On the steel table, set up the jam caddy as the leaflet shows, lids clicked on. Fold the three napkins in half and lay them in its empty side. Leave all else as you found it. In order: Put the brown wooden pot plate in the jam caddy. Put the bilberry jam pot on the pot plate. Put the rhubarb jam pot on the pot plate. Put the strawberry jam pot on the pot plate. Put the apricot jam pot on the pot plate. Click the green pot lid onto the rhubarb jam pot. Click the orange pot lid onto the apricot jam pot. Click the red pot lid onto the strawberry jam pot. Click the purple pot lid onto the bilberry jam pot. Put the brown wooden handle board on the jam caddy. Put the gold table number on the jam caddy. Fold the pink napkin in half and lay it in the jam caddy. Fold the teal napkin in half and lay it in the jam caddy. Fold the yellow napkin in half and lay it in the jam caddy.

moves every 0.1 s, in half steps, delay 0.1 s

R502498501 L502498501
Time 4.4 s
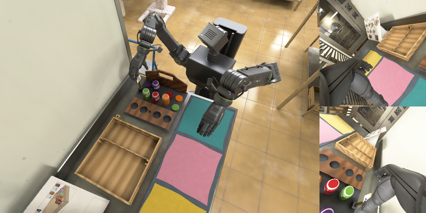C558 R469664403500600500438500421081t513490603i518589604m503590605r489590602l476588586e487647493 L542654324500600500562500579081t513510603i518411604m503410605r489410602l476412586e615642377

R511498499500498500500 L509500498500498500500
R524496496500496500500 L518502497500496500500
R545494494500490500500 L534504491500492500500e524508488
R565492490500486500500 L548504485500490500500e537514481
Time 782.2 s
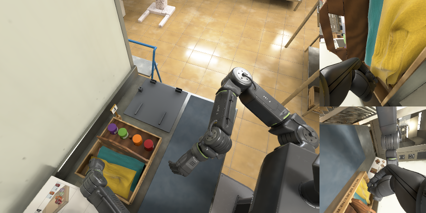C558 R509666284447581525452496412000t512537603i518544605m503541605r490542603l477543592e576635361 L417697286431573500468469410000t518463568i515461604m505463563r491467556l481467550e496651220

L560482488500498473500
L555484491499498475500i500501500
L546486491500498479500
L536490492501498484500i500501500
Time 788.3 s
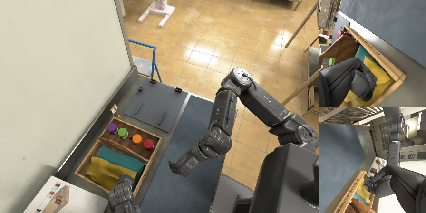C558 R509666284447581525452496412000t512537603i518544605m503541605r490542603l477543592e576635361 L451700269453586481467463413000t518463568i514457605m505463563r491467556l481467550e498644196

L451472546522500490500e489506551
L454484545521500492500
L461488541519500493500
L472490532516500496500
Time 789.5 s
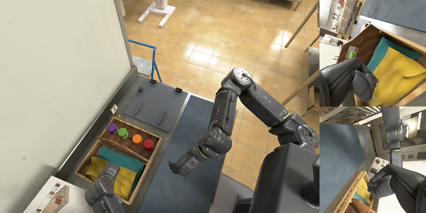C558 R509666284447581525452496412000t512537603i518544605m503541605r490542603l477543592e576635361 L440696280460592496464480409000t518463568i515460604m505463563r491467556l481467550e496647207

L518524487488500505500
L523530484486500506500
L524534482486500506500
L521534485488500507500
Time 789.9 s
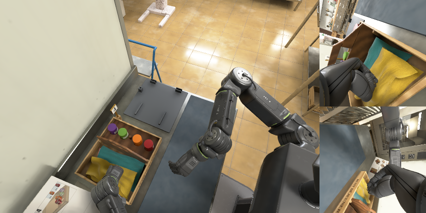C558 R509666284447581525452496412000t512537603i518544605m503541605r490542603l477543592e576635361 L442701277457590489465472410000t518463568i515460604m505463563r491467556l481467550e496647204

L515530490490500505500
L510524495493500504500
L507520496495500503500
L504516499
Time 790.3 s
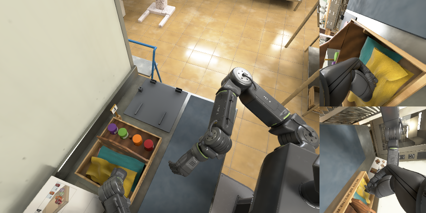C558 R509666284447581525452496412000t512537603i518544605m503541605r490542603l477543592e576635361 L444706276455588485466467412000t518463568i515460604m505463563r491467556l481467550e496648204

L504516499
L502512499
L502510499
hold
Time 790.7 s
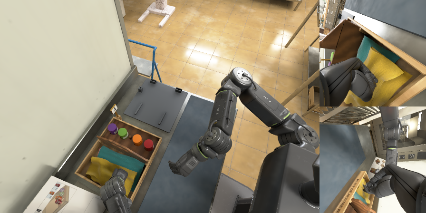C558 R509666284447581525452496412000t512537603i518544605m503541605r490542603l477543592e576635361 L444708276455588484466467412000t518463568i515461604m505463563r491467556l481467550e496649204

hold
L501502498498500501500
L499502496496500501500
L500502492495500503500i499498501
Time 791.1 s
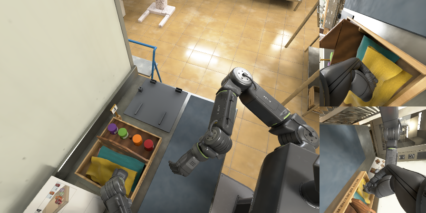C558 R510666285447581525452496412000t512537603i518544605m503541605r490542603l477543592e576635361 L444709275454587484466466412000t518463568i515461604m505463563r491467556l481467550e496649204

L498502491493500502500e500492508
L498502491i499497501
L498502491493500502500
L498502491i499496501
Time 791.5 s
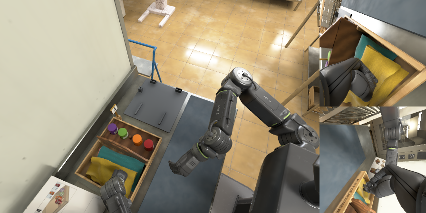C558 R510666284447581525452496412000t512537603i518544605m503541605r490542603l477543592e576635361 L443709274453586481467463413000t518463568i515461604m505463563r491467556l481467550e496647204

L498502491495500503500
L498504491495500503500
L500502494493500502500i499496501
L500502494493500502500
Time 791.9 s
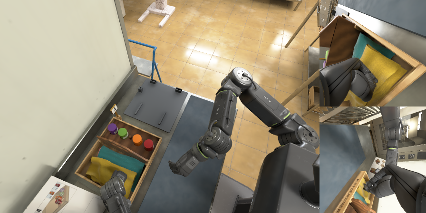C558 R509666285447581525452496412000t512537603i518544605m503541605r490542603l477543592e576635361 L443709273452585478467460415000t517463568i515461604m505463563r491467556l481467550e496647204

L498502491493500502500i499495501
hold
hold
L501498498
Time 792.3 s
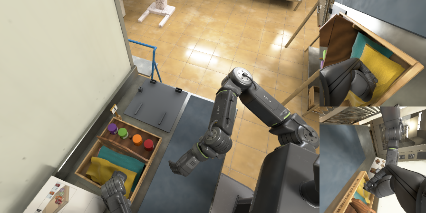C558 R510666285447581525452496412000t512537603i518544605m503541605r490542603l477543592e576635361 L442709272451584476468457416000t517463568i514460604m505463563r491467556l481467550e496647205

L501492498
L502482499i499495502
L504472501502500501500
L505462506504500499500i500499500
L504454509507500498500i500503499
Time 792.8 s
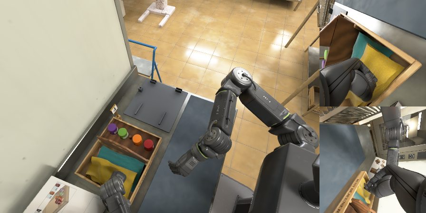C558 R509666284447581525452496412000t512537603i518544605m503541605r490542603l477543592e576635361 L442706272451584476468457416000t518463568i514456606m505463563r491467556l481467550e497645204

L502448515512500495500
L501444519517500492500i501503499
L502442523522500490500i500501500
L501444525524500488500e500492506
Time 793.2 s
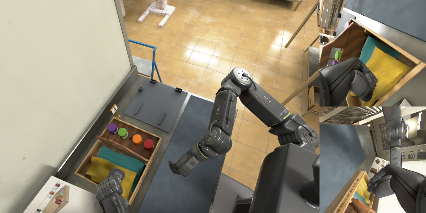C558 R509666284447581525452496412000t512537603i518544605m503541605r490542603l477543592e576635361 L442699274453586481467463413000t518463568i514459605m505463563r491467556l481467550e497644204

L502450523524500490500
L502458521521500492500
L503470518514500494500
L503482511
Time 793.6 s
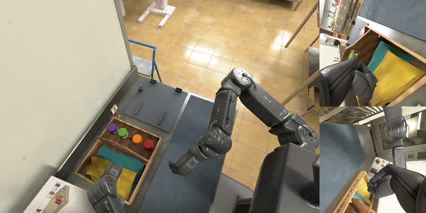C558 R509666284447581525452496412000t512537603i518544605m503541605r490542603l477543592e576635361 L442690279459591494465479409000t518463568i514459605m505463563r491467556l481467550e497643204

L502490507
L503496503502500499500
hold
hold
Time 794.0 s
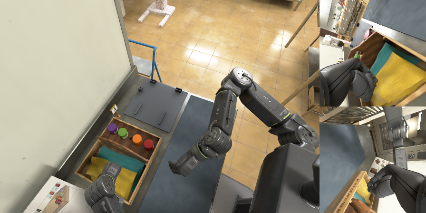C558 R509666284447581525452496412000t512537603i518544605m503541605r490542603l477543592e576635361 L442688280461592497464482408000t518463568i514459605m505463563r491467556l481467550e497643205

hold
Lt500500501i500498500
Lt500501512i499487503m500499508r500500504
Lt498514531i500469504m499491527r500498522l501502512
Lt496538535i501457500m498467540r499476543l499491532
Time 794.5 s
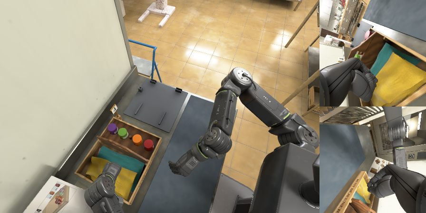C558 R509666284447581525452496412000t512537603i518544605m503541605r490542603l477543592e576635361 L442688280461592497464482408000t517463574i514454606m505463567r491467558l481468551e497643204

Lt496544523i503467498m498450533r498453542l495464539
Li504481497m499456516r499450524l494446524
Lt499517498i503489497l496454505
Lt499507498m500491499r500486499l500480496
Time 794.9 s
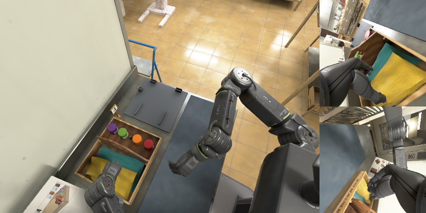C558 R509666284447581525452496412000t512537603i518544605m503541605r490542603l477543592e576635361 L442688280461592497464482408077t513505604i517416606m503415606r490422604l476427592e497643204

Lr500492499l501491496
Lt500502500r500494499
hold
Rm500500499l500501500 L502494501
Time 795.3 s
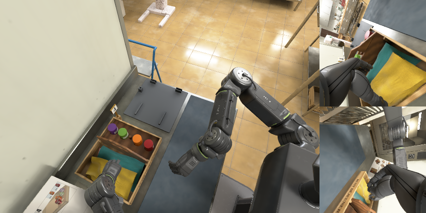C558 R509666284447581525452496412000t512537603i518544605m503541605r490542603l477543592e576635361 L442688280461592497464482408081t513511603i518412605m503411605r490411602l477413586e497643204

R505498504t501500501i500499500m500502500r500502500l500503500 L504490501
R508498507t500495501i500503500m500506500r500506500l499507500 L506482502
R512496510t500493501i500505500m500508500r500508500l500506500 L507474504502500501500
R516496511m500506500r500506500l500505500 L507468504
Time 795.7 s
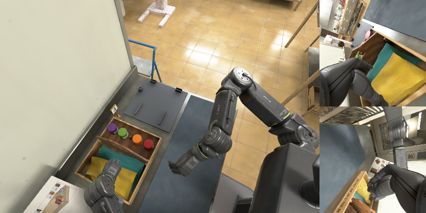C558 R510666285447581525452496412000t512534604i518545606m503545605r490545602l476548592e577635362 L442687280461592497464482408081t513511603i518412605m503410605r490410602l477412586e497642204

R517494513t500493500i500506500m500506500r500506500l500505500 L507462506504500501500
R517494513t500496500r500503500l500504500 L507460506504502499500
R516496515t500494500i500506500m500506500r500506500l500506500 L507458506
R519496514t500496500i500503500m500503500r500503500l501504500 L507460506504500499500
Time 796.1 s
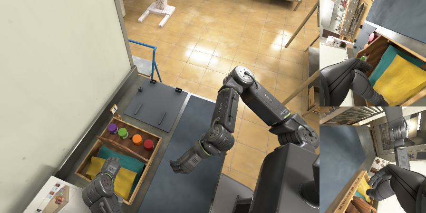C558 R512665287447581525452496412012t512527604i518552605m503552605r490552602l476553592e579635364 L443681281461592499464484408081t513511603i518412605m503410605r490410602l477412586e497640205

R519496514t501494500i500506500m500506500r500506500l501506500 L509460505
R519494514t501496500i500503500m500503500r500503500l500503500 L511460505504500499500
R519496514t500494500i500506500m500506500r500506500l500506500 L512460508e505480506
R518496516t500497500i500503500m500503500r500503500l500503500 L514462508504500499500
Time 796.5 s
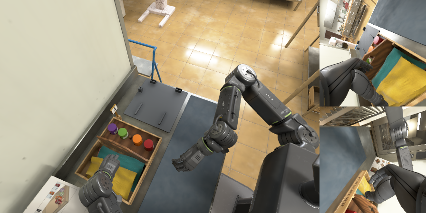C558 R515665289447581525452496412023t513522604i518557605m503557605r490557602l477559592e582635366 L444674282462592502464486408081t513511603i518412605m503410605r490410602l477412586e498638205

R516494515t500494500i500506500m500506500r500506500l500506499 L518462509504500499500
R516494515t500497500i500503500m500503500r500503500l500503499 L519464512504500499500
R517494513t500493500i500506500m500506500r500506500l500506500 L521466512504500499500
R517496513t500497500i500503500m500503500r500503500l500503500 L523468513504500499500
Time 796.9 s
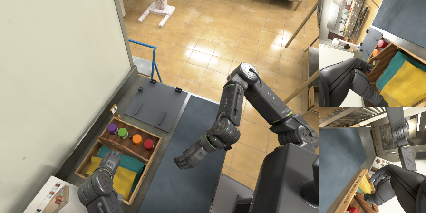C558 R517664292447581525452496412033t513517604i518562605m503563605r490563603l477565591e585635368 L447668284462592504464489407081t513511603i518412605m503410605r490410602l477412586e498635205

R519496514t500493500i500506500m500506500r500507500l500506500 L528470512504500499500
R519496514t500497500i500503500m500503500r500503500l500503500 L528472512504500499500
R517496513t500493500i500507500m500507500r500506500l500506500 L529472515505500497500
R516496515t500497500i500503500m500503500r500503500l500503500 L529474515505500497500
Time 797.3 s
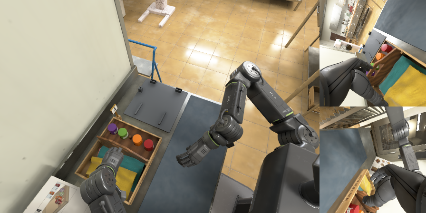C558 R520663294447581525452496412045t512511604i518568605m503568605r490569603l477571592e588635370 L451663286463593506464491407081t513511603i518412605m503410605r490410602l477412586e499634204

R516496515t500493500i500507500m500507500r500507500l501503500 L531474515505500497500
R519494514t500497500i500503500m500503500r500503500l500502500 L531474515504502499500
R519494514t500493500i500506500m500506500r500506500l500506498 L531474515504500499500
R517494513t500496500i500503500m500503500r500503500l500504499 L531474515504500499500
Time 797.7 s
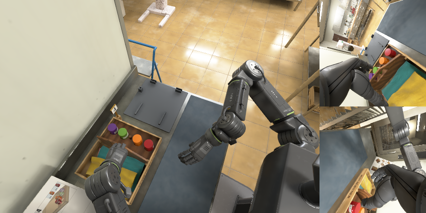C558 R523663297447581525452496412057t512505605i518574606m503574605r489574603l477575592e592635372 L455659289464593509463495407081t513511603i518412605m503410605r490410602l477412586e499632204

R517496513t500493500i499506500m501506500r500507500l500506498 L529474515506500500500
R517496513t500496500r500504499l500504498 L529474515
R517496513t500494500i500506500m500506500r500506499l500505498 L529476515505500497500e503488503
R517494513 L531476515505500497500e503486503
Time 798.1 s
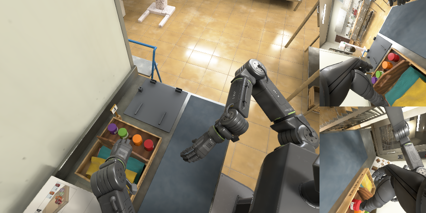C558 R525662299447581525452496412069t512498605i517580606m504580605r489581602l477580590e595636374 L460655292464593511463497407081t513511603i518412605m503410605r490410602l477412586e500631203

R517494513t500494499i500506499m500506500r500506500l499506497 L531476515505500497500e503486503
R517496513 L530474513504500499500
R515496513t501496499i500504499m500505500r500505500l500504498 L526478512504500499500
R512496510t501497499i500503499l500504498 L520482510504500499500
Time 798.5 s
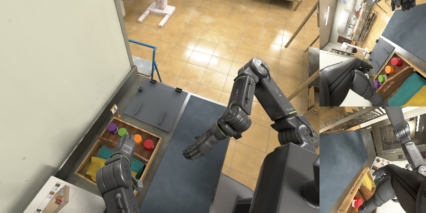C558 R528661302447581525452496412081t512492604i518587605m503586605r489587602l477584588e598636375 L465651294465593514463500407081t513511603i518412605m503410605r490410602l477412586e500628203

R510496507m500503500r500503500 L517486507
Rr500501500 L512490503
Rt500499500 L508494502
hold
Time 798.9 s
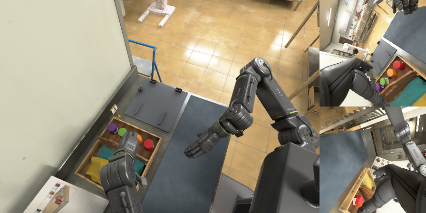C558 R529661303447581525452496412081t513490603i518589604m503590605r489590602l476588586e600636376 L467649296465593515463502407081t513511603i518412605m503410605r490410602l477412586e501628203

hold
hold
hold
hold
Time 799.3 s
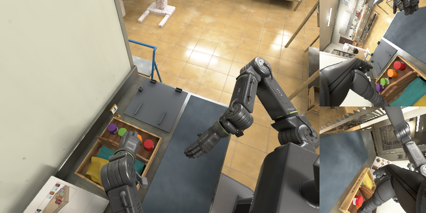C558 R529661303447581525452496412081t513489603i518589604m503590605r489590602l476588586e600636376 L467649296465593515463502407081t513511603i518412605m503410605r490410602l477412586e501628203

R502500499
R501500498
hold
hold
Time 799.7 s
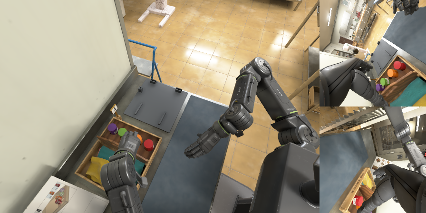C558 R529661303447581525452496412081t513489603i518589604m503590605r489590602l476588586e600636376 L467649296465593515463502407081t513511603i518412605m503410605r490410602l477412586e501628203

hold
hold
hold
hold
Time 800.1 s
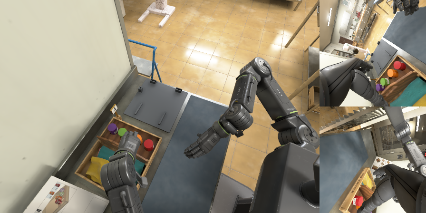C558 R529661303447581525452496412081t513489603i518589604m503590605r489590602l476588586e600636376 L467649296465593515463502407081t513511603i518412605m503410605r490410602l477412586e501628203

done
